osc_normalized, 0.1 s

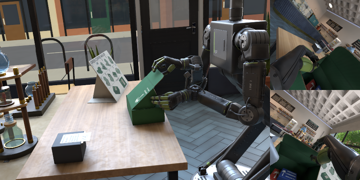R 428 -22 999, 83 3 -56, 56 0 83, 20, tips 15 30 124, 24 64 125, 6 65 125, -10 41 66, -21 39 60. L 474 114 901, 96 -27 -7, -27 -96 -3, 0, tips 16 -38 125, 25 -52 126, 7 -52 125, -10 -43 56, -22 -42 51. Base. Camera 672 1318 1329, -9 -95 -29, -99 11 -7

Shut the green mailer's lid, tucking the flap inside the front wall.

[0.000, 0.000, 0.000, 0.000, 0.000, 0.000, 0.73, 0.000, 0.008, 0.000, 0.000, 0.000, 0.000, 0.000, -0.006, 0.000, 0.000, 0.000, 0.000, 0.000, 0.000, 0.000, 0.000, 0.000, 0.000, 0.000, 0.000, 0.000, 1.00, 0.000, 0.000, 0.000, 0.000, 0.000, 0.000, 0.000, 0.000, 0.000, 0.000, 0.000, 0.000, 0.000, 0.000, 0.000, 0.000, 0.000, 0.000]
